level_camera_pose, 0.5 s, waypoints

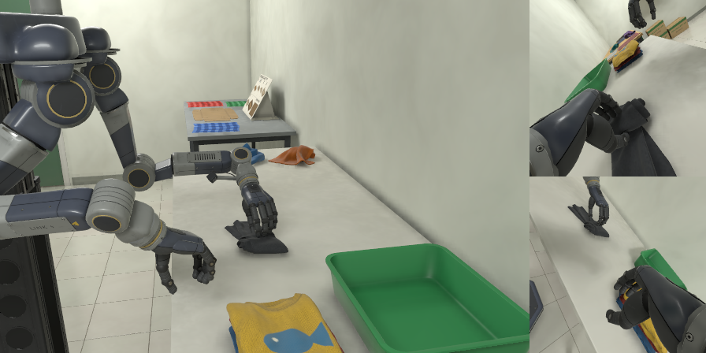R -160 460 772, 7 100 6, 74 -9 67, 41, tips 15 19 124, 21 75 125, 4 75 125, -12 76 122, -27 78 110. L -30 539 1161, 12 94 -31, -34 33 88, 40, tips 15 -19 124, 21 -74 125, 4 -74 125, -12 -74 122, -28 -76 109. Base. Camera 1377, 0 31 95, 100 1 0
R460615443507600506574491567041t500500500i500500500m500500500r500500500l500500500 L493635540512594469466533588040t500500500i500500500m500500500r500500500l500500500 B500500500

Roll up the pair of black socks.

R460615443507600506574491567042 L491635544503600491464509593040i500499501m500499500r500499500
